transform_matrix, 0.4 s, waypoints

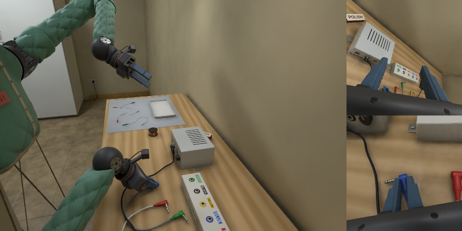R 616 -138 18, 61 28 -74, 42 -91 0, 12. L 616 81 334, 78 -35 -52, 8 -76 64, 60. Camera 618 -721 570, 11 89 -44, 99 -12 0
right matrix: 0.674 0.421 0.608 0.616 0.314 -0.907 0.280 -0.138 0.669 0.002 -0.743 0.018; gripper: 0.012
left matrix: 0.617 0.084 0.782 0.616 0.547 -0.760 -0.350 0.081 0.565 0.644 -0.515 0.334; gripper: 0.060

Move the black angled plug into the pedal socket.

right matrix: 0.674 0.423 0.606 0.615 0.316 -0.906 0.281 -0.137 0.668 0.002 -0.744 0.018; gripper: 0.026
left matrix: 0.617 0.084 0.782 0.616 0.547 -0.761 -0.350 0.081 0.566 0.644 -0.515 0.334
